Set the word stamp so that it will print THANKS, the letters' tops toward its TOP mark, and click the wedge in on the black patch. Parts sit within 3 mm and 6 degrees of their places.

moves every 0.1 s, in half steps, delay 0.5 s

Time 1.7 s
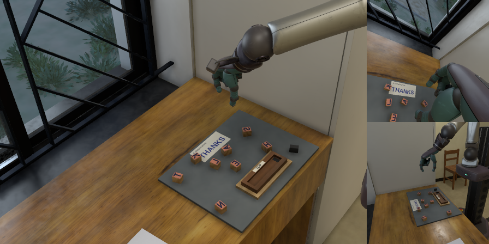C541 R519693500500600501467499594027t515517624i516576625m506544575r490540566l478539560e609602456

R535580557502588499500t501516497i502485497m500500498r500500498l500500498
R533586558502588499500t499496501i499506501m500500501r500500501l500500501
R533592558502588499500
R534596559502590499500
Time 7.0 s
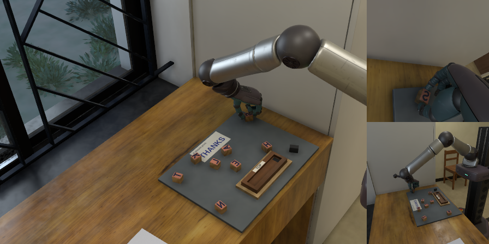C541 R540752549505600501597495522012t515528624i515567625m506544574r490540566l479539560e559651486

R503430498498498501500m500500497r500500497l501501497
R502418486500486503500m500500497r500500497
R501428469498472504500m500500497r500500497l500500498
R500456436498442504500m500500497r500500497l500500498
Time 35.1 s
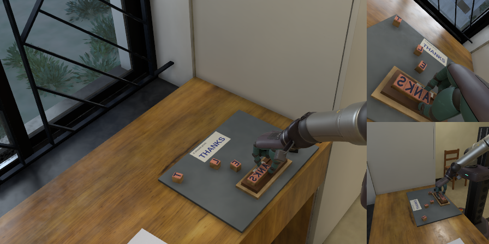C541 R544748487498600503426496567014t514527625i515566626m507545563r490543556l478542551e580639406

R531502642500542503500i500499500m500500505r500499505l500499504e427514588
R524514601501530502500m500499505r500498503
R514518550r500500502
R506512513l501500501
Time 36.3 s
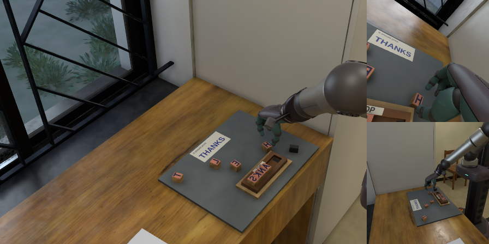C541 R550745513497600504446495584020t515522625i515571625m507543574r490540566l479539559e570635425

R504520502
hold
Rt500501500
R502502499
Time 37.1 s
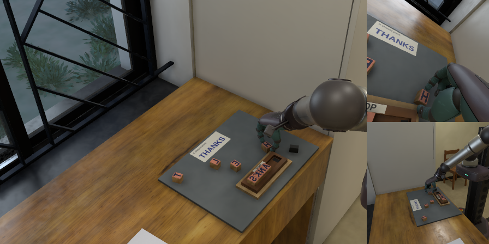C541 R550752514497600504447495585019t515523624i515571625m507543574r490540566l479539559e564644424

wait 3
Rt500505500i500496500
hold
Rt500506500i499496500
Rt500506500i500496500
R503500500t500506500i500495500
Rt500506499i500495500
Ri501496499
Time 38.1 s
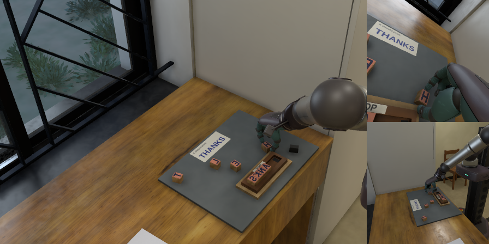C541 R550752513497600504447495584018t515523625i515569625m507543574r490540566l479539559e564644424

Rt501508498i501493498m500500497r500500497l500500498
R501494502
R501464502t501510498i501492498m500500497l500500497e524462501
R501434494499496498500m500500497r500500497
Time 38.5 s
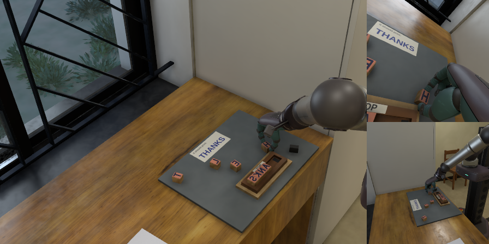C541 R550752513497600504447495584012t515527625i515566626m507543574r490540566l479539559e564644424

R501422463491484495500m500500497l501500498
R500434429482470487500m500500497r500500497l501501498e625344564
R496468401475460481500e619366579
R492498394475456479500m500500497r499501498l500500498e589406580
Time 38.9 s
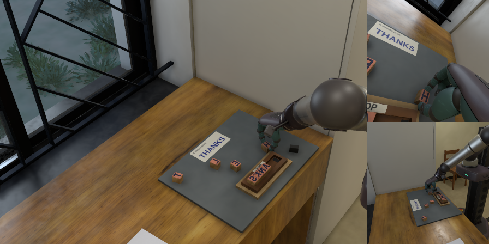C541 R550751513497600504447495584011t515528625i515565625m507544571r490540563l479539557e565642424

R493520421483468485500e534460552
R498528458491482492500m500501498r500501498l500501498e491500515
R501524489
R502514499499498498500
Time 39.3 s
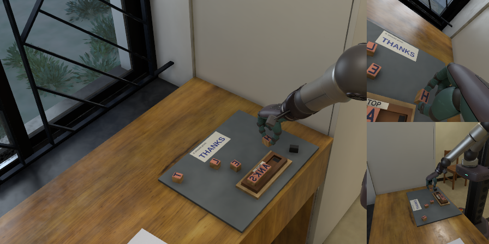C541 R550740506502600497438503578011t515529625i515565626m507544568r491540560l479540555e583619432

hold
hold
hold
R503500500t501510497i501490497r499501499
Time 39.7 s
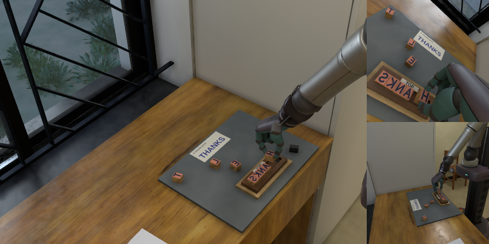C541 R549743493511599490426515566011t515529625i515565626m507544565r490541558l479541553e585615438

R502504499500502500500t501513497i501488497m500500499l500500499
R499508498499502498500t501513496i502487496l500501499
R496510498499504498500r500501499
R497508500499502498500m500500499
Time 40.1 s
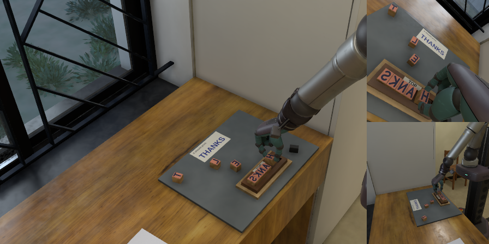C541 R549744493512599489426516565011t515529625i515565626m507545565r491541558l479541552e585616438

R498506501
R502504499502500503500
R503506498506500508500
R508506494514500514500
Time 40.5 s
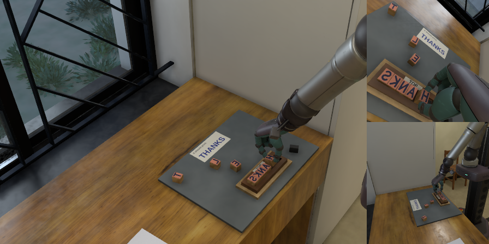C541 R548745493513599489427517566011t515529625i515565625m507545564r490542557l478542551e584616438

R508506491519500521500
R508504491520500522500
R507504492516500520500
R503506495510500513500
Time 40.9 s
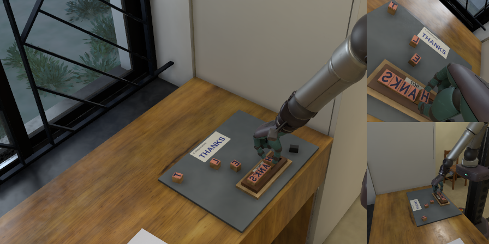C541 R548746493511599490427516567011t515529624i515564625m507545563r490543556l478542551e582619435

R503506498
R502504499
hold
hold
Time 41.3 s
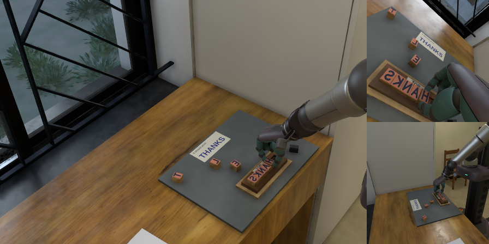C541 R549748492500600500426500568011t515529624i515565625m507545563r490543556l478542551e578633415

hold
Rt501511497i501489497
Rt501504499i501495499
R501496502t500499500i500501500
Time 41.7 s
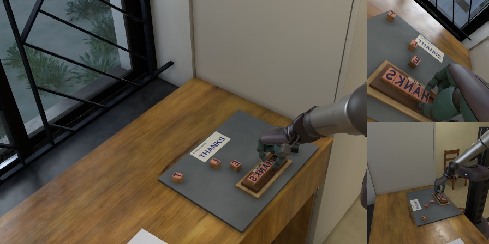C541 R548748491498600502426497568011t515529624i515565625m507545563r490543556l478542551e577637411

R503492500t500497500i500503500
R503478500t500496500i500505500
R500466500t500494500i500506500m500499504r500499502l500498502
R484460500500498500500i500504500m500500506r500497504l500499503
R460466498500494500500m499500506r500498506l501498506
R414478494501488502500t501499500m499500506r500499504l501499504e506472531
R376490491501484502500m500499505l500500503e485488540
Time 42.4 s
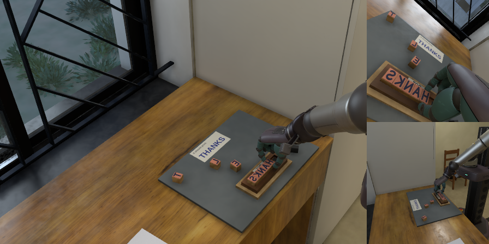C541 R548747491498600502426497568015t514526624i515568625m507545563r490543556l478542551e578635412

R348496488501480502500m500500502r500500502l500500502e469496550
R339498487501478502500m500500502r500500502e462494568
R338498489501478502500r500500502e459494586
R345500488500480503500r500500502l500500501e459494606
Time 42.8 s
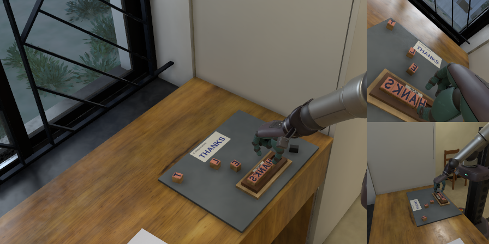C541 R542741491497600502424497565022t515521624i515572625m506544570r490540562l479540556e583627417

R367498490500482503500m500500501r500500502e467492610
R397498492500486503500l500499501e478490620
R418496493501488502500e488490632
R425496493500490503500e489500631
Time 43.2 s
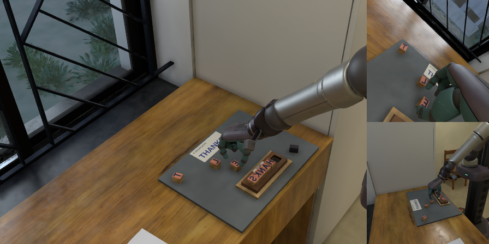C541 R515741489497600502417496555021t515521624i515572625m506543573r490540564l479540558e577625428

R428502496500490503500e482516603
R432516495500492503500
R455532495498494501500
R478542495
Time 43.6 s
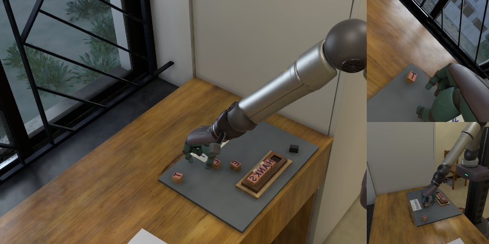C541 R495742487497600502412496548021t515521624i515572625m506543574r490540566l478539560e573624449

R494542499
R502540499
R503528500
R503516500
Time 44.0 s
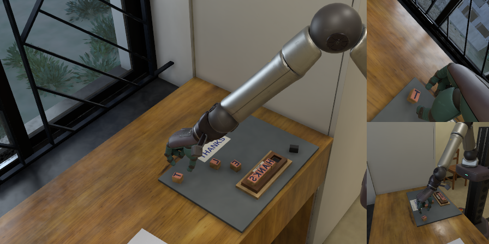C541 R483744486496600502410495543021t515521624i515572625m506543574r490540566l478539560e569627462

hold
hold
hold
Rt500502500i500498500
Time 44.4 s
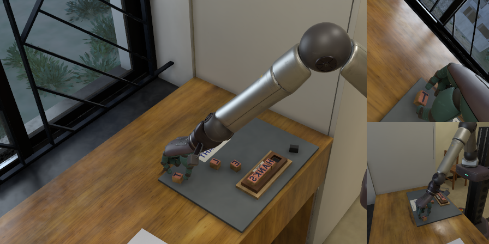C541 R482752486495600502410495543021t515521624i515572625m506543574r490540566l478539560e563634452

Rt500505500i500495500
hold
Rt500504500i500495500
Rt500504500i500495500
Rt500504500i500495500
Rt499500500i500499500
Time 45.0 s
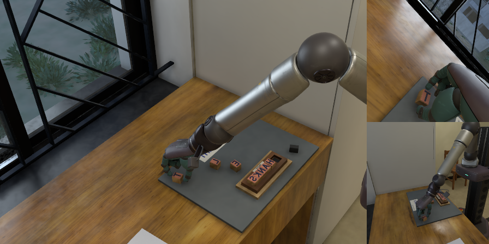C541 R482752486495600502410495543020t515522624i515572625m506543574r490540566l478539560e563635450

Rt500504499i501495499m500500499r500500499l501500499
Rt500507498i501492498m500500497r500500497l501500497
R503478500
R503446500t501508498i501492498m500500497r500500497l501500497
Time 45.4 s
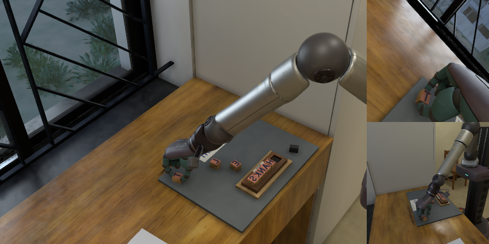C541 R482752486495600502410495543012t515527625i515566626m506543574r490540566l478539560e563635450

R510422503m500500497r500500497l501500497
R527420504499502498500m500500497r500500497
R553440506499506496500m500500497r500500497l500501498
R591466512497510492500
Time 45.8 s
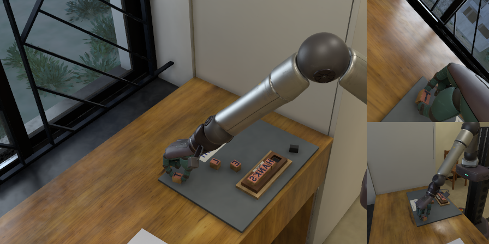C541 R482752486495600502410495543011t515528624i516565626m506543572r490540564l479539558e563634452

R622488518495514491500m500500497r500501498l500501499
R640498522494516489500
R643500522493518488500
R644500524493518488500m500501499r499501499l500501499
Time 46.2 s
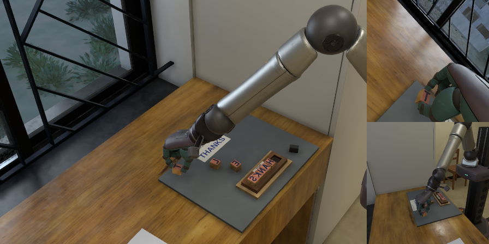C541 R484741487496600502410495543011t515528624i516565626m506543569r490540561l480539555e573624467

R645502525493518488500
R647502524493516491500
R645502522493516491500
R644502521493516491500
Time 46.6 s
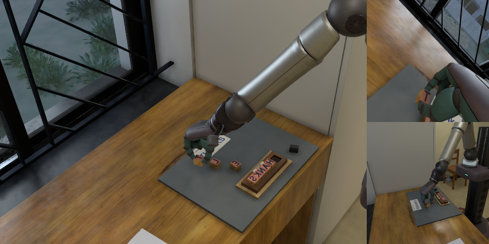C541 R504738489501600499414501551011t515528624i516565626m507543565r490541559l479540553e583615462

R632508518491516489500e536482487
R601518514494512492500e497502461
R566528509495508494500e461522444
R532536505e436538436
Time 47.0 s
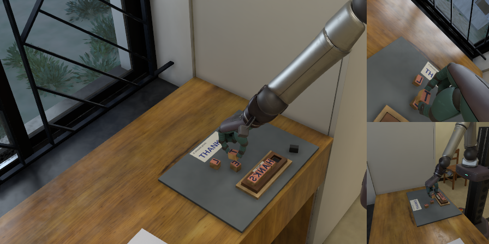C541 R529738494507600495420508559011t515528624i516565626m507544565r490541558l478541552e592609458

R512534503e440540450
Re462528471
Re483512488
Re496502498
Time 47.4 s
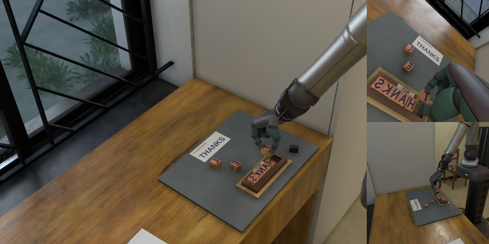C541 R550739496511599489426515565011t515528624i516565626m507544565r490541558l478541552e594608452

Re499500498
Re500500500
Re500500500
Re500500500
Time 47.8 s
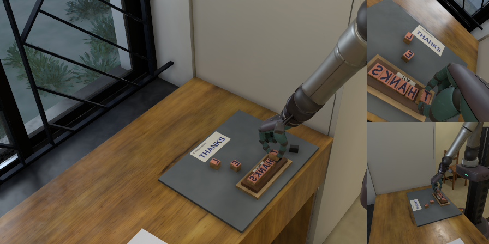C541 R552745497512599489426517566011t515528624i516565626m507544565r490541558l478541552e586613446

R503500500t502510498i501489497m500500499r500501499
R502504499502502499500t502512497i501488496l500500499
R500510497502504499500r500501498l500501499
R499510498t501512497m500501499
R500510500r500501499
R500506500502500503500
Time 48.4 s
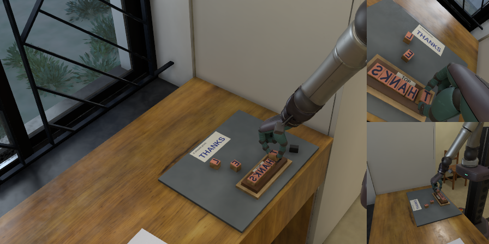C541 R552745497512599489426516566011t515528624i516565626m507544565r490541558l478541552e586613446

R502506499505500506500
R506506495511500514500
R508504494518500519500
R508504491520500522500
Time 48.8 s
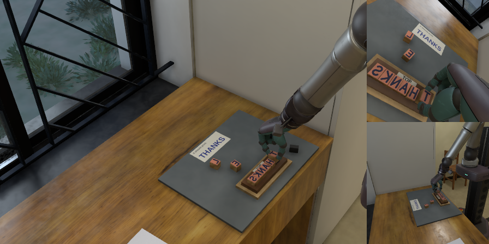C541 R552746496513599489428517567011t516528624i515564625m507545563r490542556l478542551e583615444

R505504491519500521500
R502506493
R501508494506500508500
hold
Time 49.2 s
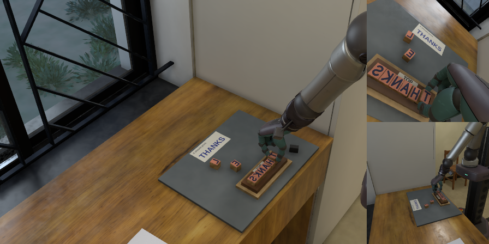C541 R552748496508599493427511568011t516528624i515564625m507545563r490543556l478542551e578623432

hold
hold
Rt500509498i501490498
R502500499t500503499i500496499
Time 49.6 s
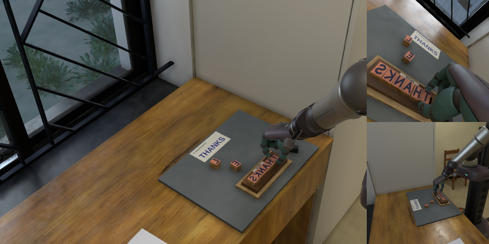C541 R551748495498600502427497568011t516528624i515564625m507545563r490543556l478542551e575633418

R502498499t500499500i500501500
R502494499t500497500i500503500
R503480500t500495500i500504500
R503464500500502500500t500494500i500505500m500500503r500500503l500499501e539456507
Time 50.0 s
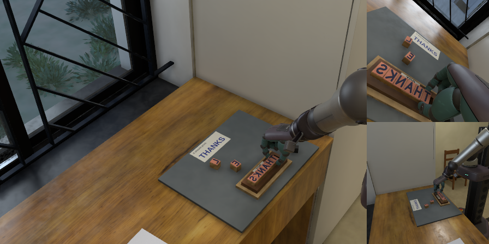C541 R551749495497600503427496568011t516529624i515564625m507545563r490543556l478542551e575634417

R505456503500514500500t500496500m500498507r500500504l501497503e551446506
R508462507500530500500m500498507r500499503l501497504e554452500
R516476513500560500500m500499507r500498506l501499505
R522490518500588500500l500500504
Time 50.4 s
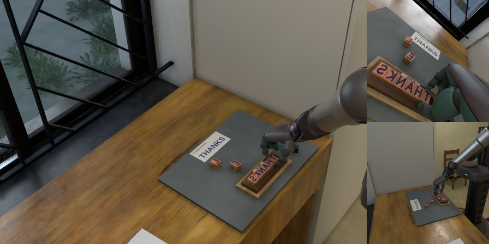C541 R551748494497600503427496568015t515526624i515567625m507545563r490543556l478542551e576633418

R527496522500608500500r500500503l500500503
R529498523500616500500m500500502r500500502l500500502
R529500523500618500500
R529500523500618500500e462518523
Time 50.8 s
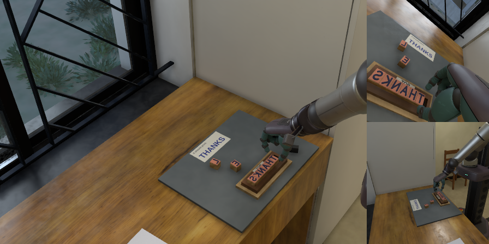C541 R552742495497600503434496575021t515522624i515572625m507543570r490542560l479539555e584624418

R529500523500616497500r500499501e448524531
R529500523499616498500e440530543
R530502525499616498500e433536548
R530502525500618500500e431540558
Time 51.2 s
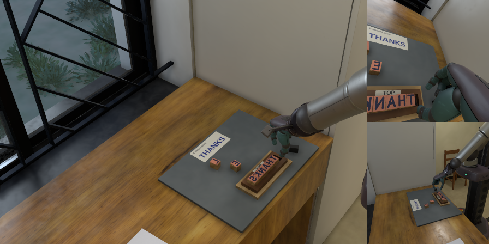C541 R556741499499600504490496599021t515522624i515572625m507543574r490541565l478539559e585624418

R530500525499618498500
R530500525499616498500
R531500526499616498500
R530502525500612500500
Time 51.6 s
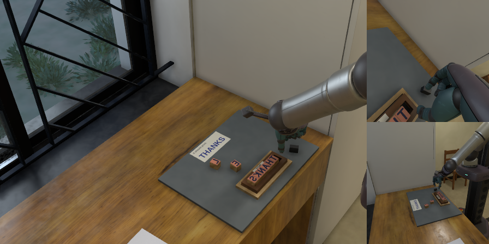C541 R561741503502600504556496583021t515522624i515572625m507543574r490540566l478539559e576628424

R525512521500590500500
R517528515498564501500
R512540508497534500500
R505548503
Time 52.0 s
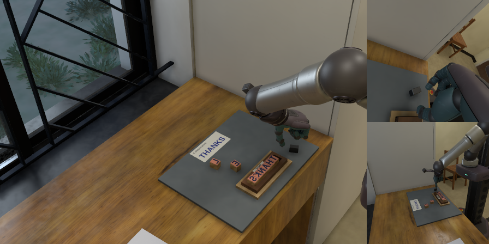C541 R566741507504600501596495528021t515522624i515572625m507543574r490540566l478539559e565635436

R504546502500504500500
R503542500
R503526500
hold
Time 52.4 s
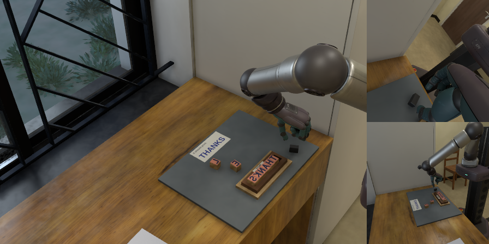C541 R569744510505600499597495477021t515522624i515572625m507543574r490540566l478539559e559641448

hold
hold
Rt500505500i500494500
hold
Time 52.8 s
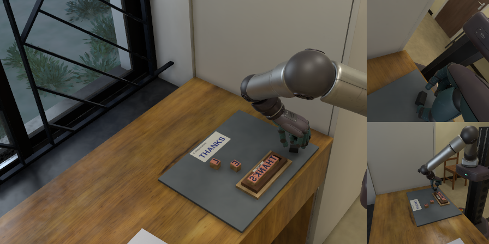C541 R570752510505600498596495473021t515522624i515572625m507543574r490540566l478539559e556646450

R503500500i500494500
Rt500504500i500494500
Ri501494500
Rt500500499i500498499
Rt500504499i501494498m500500499r500500499
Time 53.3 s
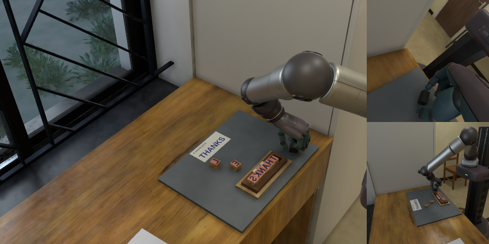C541 R570753510505600499596495473017t515524624i515569626m507543574r490540566l478539559e556646450

Rt501507499i501493498m500500497r500500497l501500497
R503492500t501508499
R503460500m500500497r500500497
R498428497501504502500i501493498m500500497r500500497l500500498
